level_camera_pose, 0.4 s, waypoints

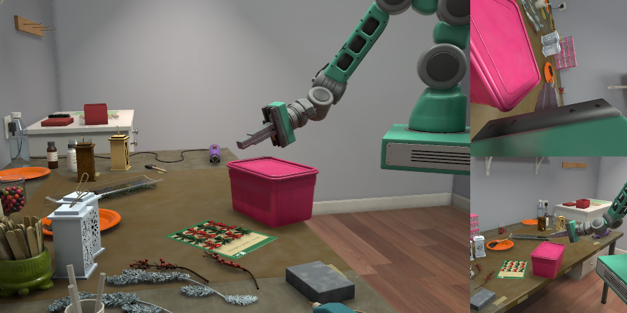R 18 196 1167, -80 34 -49, -30 -94 -16, 0. Camera 1109, 0 19 98, 100 1 0
R505549542420534451470406484000

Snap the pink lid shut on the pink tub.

R516548527441575470433433468000
